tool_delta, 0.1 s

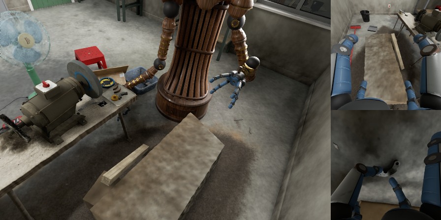R -275 1430 1313, -1 100 -9, -99 0 17, 34, tips 0 -27 179, 143 0 161, 0 27 178, -146 0 158. L 430 716 870, -67 50 -56, -71 -66 25, 195, tips 0 110 179, 110 0 179, 0 -110 179, -110 0 179. Base. Camera 1474, 8 72 69, 99 -11 0

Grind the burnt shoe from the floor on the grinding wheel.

R503508504500501500501t500500499i504500496m500500500r500500500 L500500500 B500500500
